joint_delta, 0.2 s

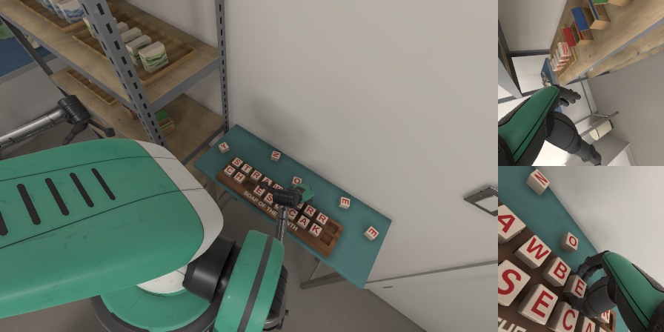R joints -6 13 -3 133 -15 -92 15, 390 -290 40, -6 -26 -96, 96 -27 1, 31, tips 15 24 124, 24 70 125, 7 70 126, -10 43 56, -22 42 51. L joints 72 116 -68 135 54 -89 23, 266 546 220, -43 57 -70, -90 -35 27, 96, tips 15 12 123, 21 -106 124, 4 -106 125, -13 -107 122, -28 -104 102. Torso joints 307. Base. Camera -17 -186 879, 50 14 -85, 35 -94 5

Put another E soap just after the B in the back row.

R499500500499499502501499t500499500i500501500m500501500r500499500l500500500 B500500500
